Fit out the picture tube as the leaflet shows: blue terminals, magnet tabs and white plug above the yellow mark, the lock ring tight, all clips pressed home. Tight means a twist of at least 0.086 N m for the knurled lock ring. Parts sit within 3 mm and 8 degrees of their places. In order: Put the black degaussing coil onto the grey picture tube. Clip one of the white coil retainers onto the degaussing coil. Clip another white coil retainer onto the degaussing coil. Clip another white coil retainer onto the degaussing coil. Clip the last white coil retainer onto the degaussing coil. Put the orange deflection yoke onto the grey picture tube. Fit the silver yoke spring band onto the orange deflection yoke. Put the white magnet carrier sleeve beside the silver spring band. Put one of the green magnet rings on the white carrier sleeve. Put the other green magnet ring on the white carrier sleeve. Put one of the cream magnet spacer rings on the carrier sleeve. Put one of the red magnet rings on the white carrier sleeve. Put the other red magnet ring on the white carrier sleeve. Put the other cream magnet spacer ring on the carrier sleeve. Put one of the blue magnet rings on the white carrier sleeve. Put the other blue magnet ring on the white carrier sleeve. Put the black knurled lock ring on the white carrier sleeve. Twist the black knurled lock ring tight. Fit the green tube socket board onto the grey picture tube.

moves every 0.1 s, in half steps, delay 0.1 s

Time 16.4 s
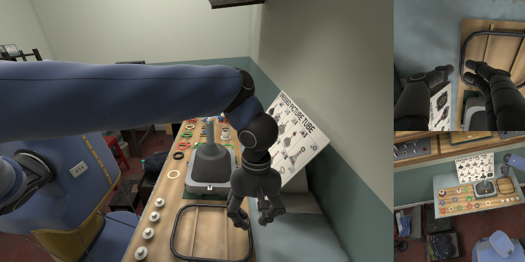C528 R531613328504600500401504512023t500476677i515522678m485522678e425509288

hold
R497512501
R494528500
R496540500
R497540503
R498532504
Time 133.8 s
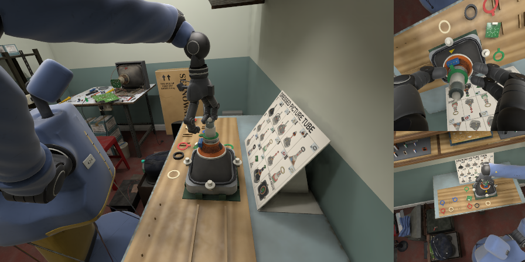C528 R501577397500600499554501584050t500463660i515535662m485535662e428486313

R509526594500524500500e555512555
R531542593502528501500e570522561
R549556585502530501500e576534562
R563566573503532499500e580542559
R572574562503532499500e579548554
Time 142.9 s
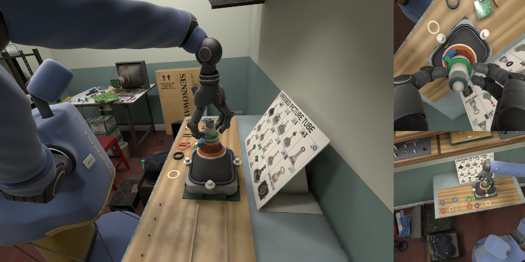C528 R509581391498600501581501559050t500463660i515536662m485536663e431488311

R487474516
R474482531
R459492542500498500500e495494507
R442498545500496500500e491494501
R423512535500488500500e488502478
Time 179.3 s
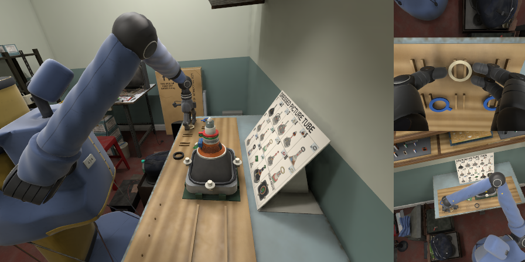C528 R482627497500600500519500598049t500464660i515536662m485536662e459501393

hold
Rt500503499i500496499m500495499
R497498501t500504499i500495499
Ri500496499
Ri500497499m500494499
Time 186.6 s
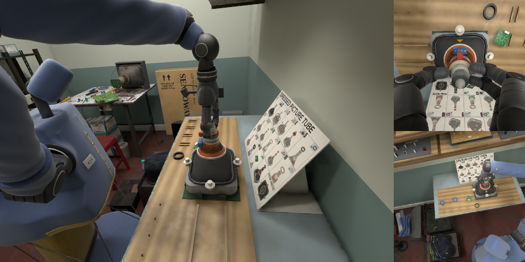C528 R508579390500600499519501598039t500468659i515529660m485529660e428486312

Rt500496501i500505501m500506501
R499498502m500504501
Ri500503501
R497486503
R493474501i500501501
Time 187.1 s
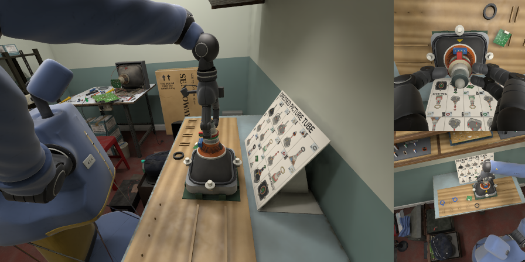C528 R508579390500600499519501598049t500464660i515535661m485535661e428486312

R479472504
R461482510
R444486520e479494489
R434486535e479492493
R437484565500496500500e492488514
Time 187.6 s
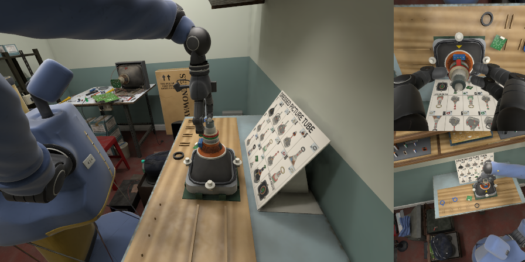C528 R502574392500600499519501598049t500464660i515536662m485535661e424484311

R447486591500494500500e508486538
R461490610499494502500e521488559
R472498616501494503500e530492569
R484508619502494501500e539496572
R494518619502494501500e548502578
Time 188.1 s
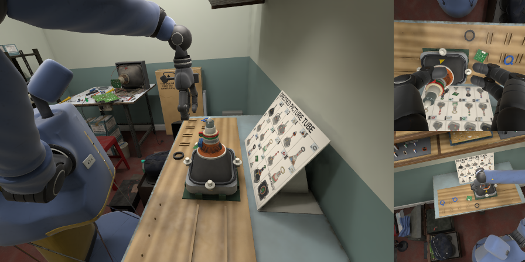C528 R489572415501600499515501599049t500464660i515536662m485535661e425480323

R505528619502494501500e554510585
R513532620502494501500e557516588
R518536618503492499500e556518590
R521538617503492499500e553522591
R524542616503494499500e550526594
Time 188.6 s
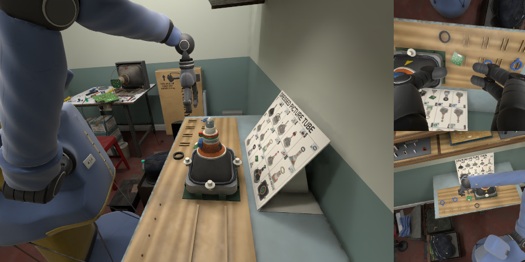C528 R491579446500600498509502600049t500464660i515536662m485535661e437481348

R526544615503494499500e547530597
R527544613503494499500e544532598
R528544611503494499500e539536598
R530546610503494499500e536538601
R530546612503494499500e530542605
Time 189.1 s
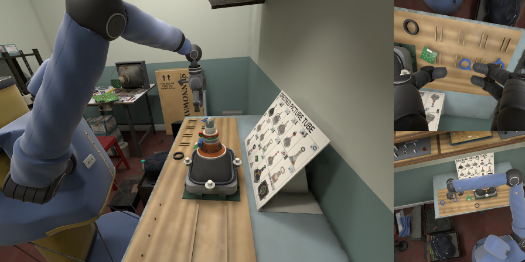C528 R498591475500600499503501600049t500464660i515536662m485535661e447488375

R530546612503494499500e526546606
R529548609503494499500e521550606
R528550600503494499500
R525552592502494496500
R521558576502494496500
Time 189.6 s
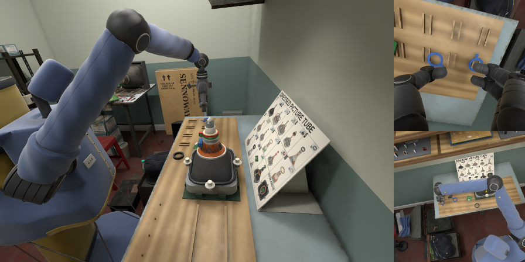C528 R506603503499600499498501600049t500464660i515536662m485535661e453499404

R516560561
R511552537
R505538515
R501520503
R500506500
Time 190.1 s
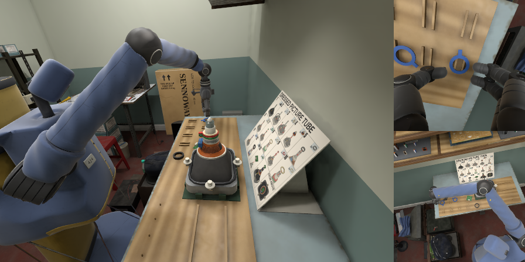C528 R510617517500600499495501600049t500464660i515536662m485535661e457509417

hold
hold
hold
R498510499
R498522499
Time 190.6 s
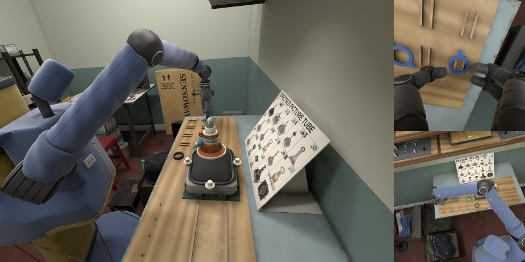C528 R510618517500600500495500600049t500464660i515536662m485535661e458510417

R499530497e513514501
R498530499
R498522499
R498514499
R498506499
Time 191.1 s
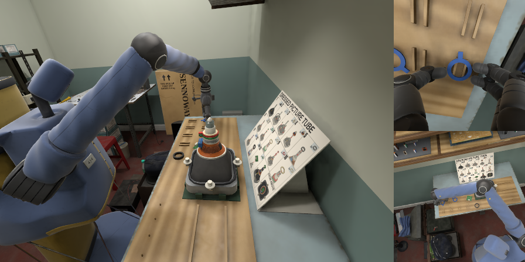C528 R510626516500600500495500600049t500464660i515536662m485535661e460513417

hold
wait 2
Rt500505499i500495499m500495499
hold
Rt500504499
Rt500500499i500505504m500501499
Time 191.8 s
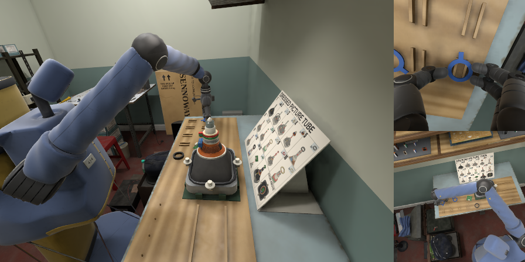C528 R510627516500600500495500600044t500466660i515533661m485533661e461513416

Rt500503498i500503504m500500499
Rt500505497i500500502m500497498
Rt500506498i500496500m500495498
hold
Rt500506498i500496498m500493498
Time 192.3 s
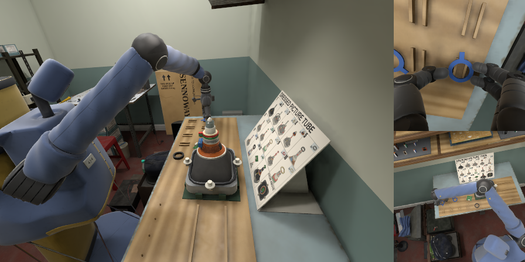C528 R510627516500600500495500600045t500467658i515535665m485534660e461513416

hold
hold
hold
R498480499
R497464492
R494454472501500498500
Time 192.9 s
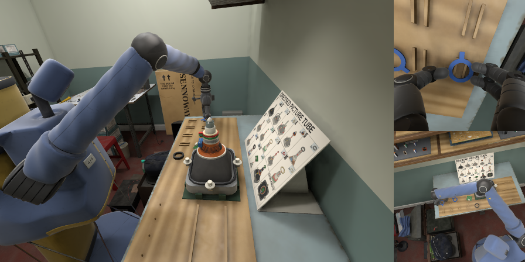C528 R510624516500600500495500600044t500468659i515533663m485535661e460513416

R493456448499502497500
R493452423500502496500e492458430
R489446407500504496500e489450411
R487442395500504496500e487450401
R488442393498504495500e482454402
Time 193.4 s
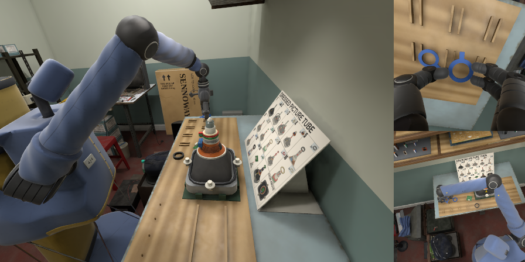C528 R508612498504600501498500600044t500468658i515533663m485535661e458502400

R488442393498504495500e477456404
R487442395497504497500e472458406
R488442393497504497500m500492497e469462407
R488442393498504495500e465464408
R488440393498504495500e460466408
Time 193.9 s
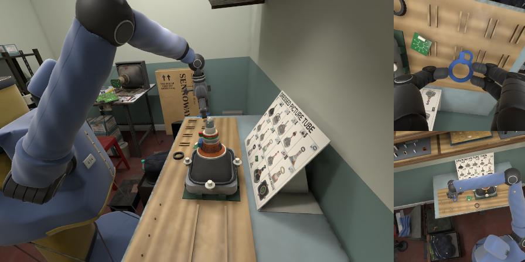C528 R505597470509600500501500600044t500468658i515533663m485535661e451490372

R487440395498504495500e456470413
R489442396497506497500e453474414
R489442396497506497500e451476415
R489442396498504495500e448478416
R487440395498504495500e444482416
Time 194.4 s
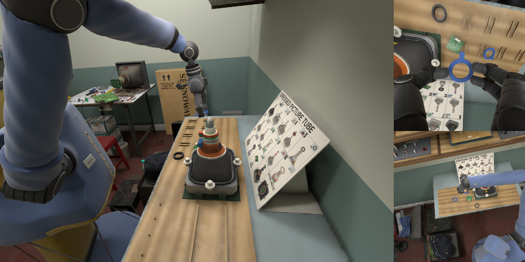C528 R503583442514599500505500600044t500468658i515533663m485535661e438482346

R488440393498504495500e442486420
R487442395498504495500e441488424
R491444397498506495500e443490429
R494446398e446494432
R506454401497504497500e455500442
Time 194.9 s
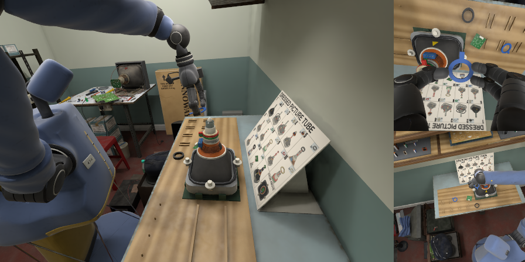C528 R500568413519598499509499600044t500468658i515533663m485535661e423479323

R518466410e468504452
R532482422e486508466
R539494438e500508478
R534508460499502508500e515510495
R523516477500500515500
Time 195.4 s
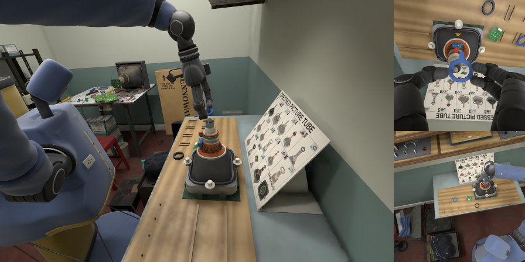C528 R507563392519598499510499600044t500468658i515533663m485535661e415480311

R512528492502500522500
R505532498501500524500
R502528501501500520500
R499520502500500511500t500506498i500499500m500491496
hold
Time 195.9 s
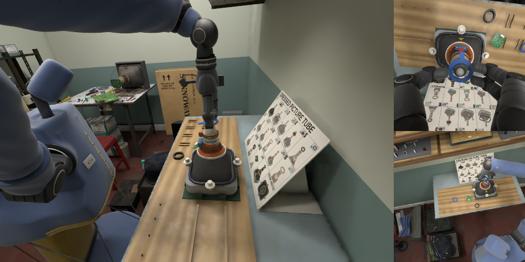C528 R509571390501600500510500600044t500468658i515533663m485535661e424483314

hold
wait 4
R497498501
hold
hold
hold
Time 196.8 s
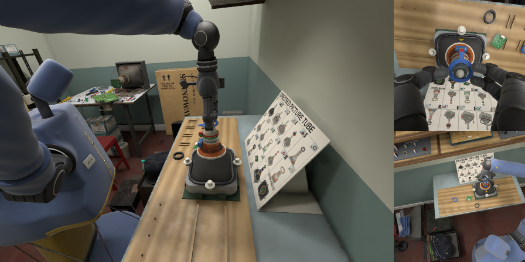C528 R509572390500600500510500600044t500467659i515533663m485534660e425483315

R497500501503502508500
R498504499505502515500
R501508498503502514500
R500512500
R497516501501500503500
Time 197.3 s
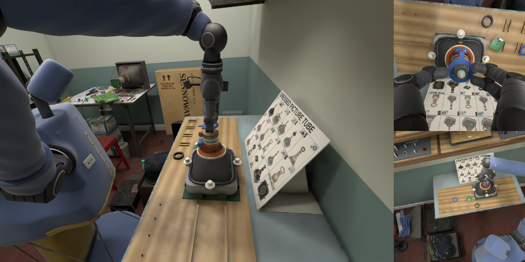C528 R509573390492600502511499599044t500467659i515533663m485534660e428484316

R497518501
R499522502e510510491
R497516501
R497508501
hold
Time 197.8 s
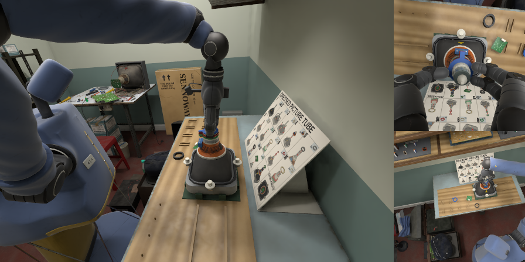C528 R509578390491600503511498599044t500467659i515534663m485534660e430486314

hold
hold
R497496503t500503499i500499500m500496499
R497494503t500499500i500499500m500499500
Rt500498500i500502503m500502502
Rt500497500i500503505m500503504
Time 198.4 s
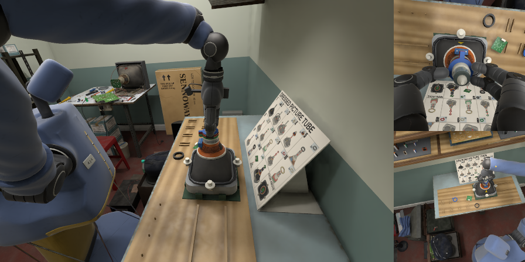C528 R509578390492600503511498599044t500467659i515534664m485534660e430486314

Rt500496502i500503504
Rt500496503i500501499m500501501
R497496501t500499501i500499494m500499498
R497484503t500502499i500502500m500498499
R492474503t500501499i500500497m500499499
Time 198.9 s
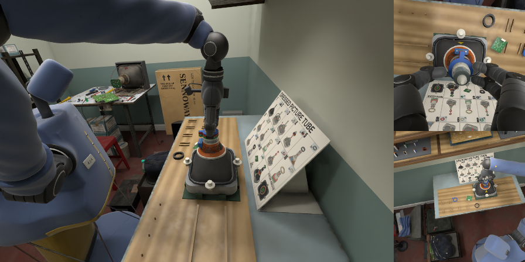C528 R509578390492600503511498599051t500463661i515536665m485537663e430486314

R476474505i500499497
R456482506t500499500
R439486518500496500500
R430486534500490500500e476488495
R434484559498480499500
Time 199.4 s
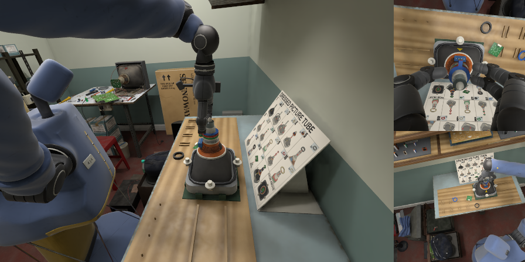C528 R501574391492600503510498599049t500463660i515535661m485535662e425485312

R443484580498470499500
R460498596498462499500
R476510600498458499500e520484571
R493526605498456499500e531488586
R504538610498454499500e541496595
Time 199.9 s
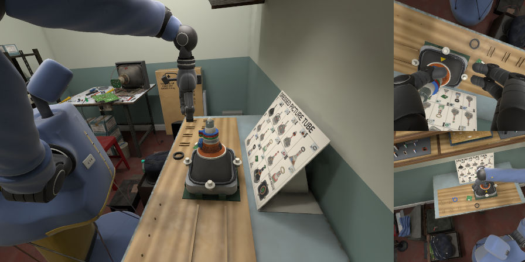C528 R489573412493600498482500598049t500463660i515535661m485535662e424479324

R517548611498454499500e550506599
R522552609498456499500e549510600
R528554605500456500500e559520598
R529556603500456500500e570536594
R534560601498456499500e563538599
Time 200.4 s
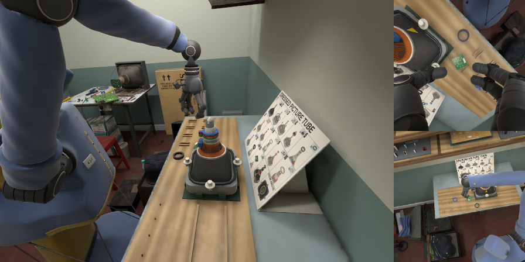C528 R494585440495600492445503583049t500463660i515535661m485535662e435479352

R534562601497458501500e548532610
R532560600497460501500e533528613
R532560595498460499500
R531562586498462499500
R529564577499466502500
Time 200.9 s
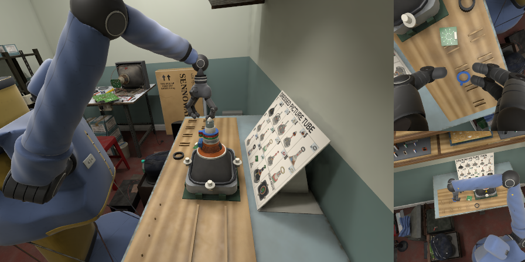C528 R502601466496599487417504556049t500463660i515535661m485535662e446487382

R522564563500474500500
R516564545500482500500
R509550525501488498500
R504534510e515518515
R501516503
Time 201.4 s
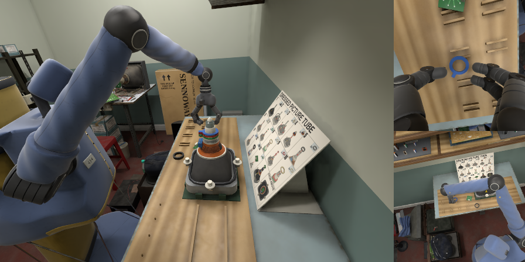C528 R508618480497599485407503537049t500463660i515535661m485535662e452496399

hold
hold
R497498501500500500500
hold
hold
hold
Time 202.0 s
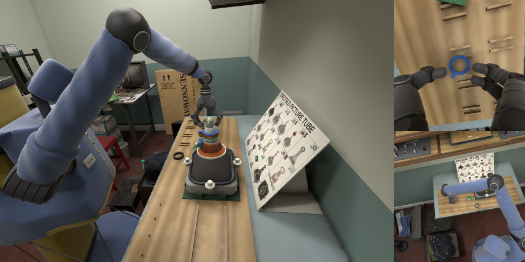C528 R508620480498599485407504537049t500463660i515535661m485535662e453497399

R498508499
R497520497
R498528495
R496528494
R497522497
R498516499
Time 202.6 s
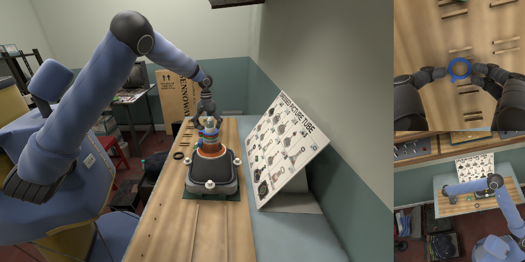C528 R508625479498599485407504537049t500463660i515535661m485535662e456499398

hold
hold
hold
R498502499
R498504499
hold
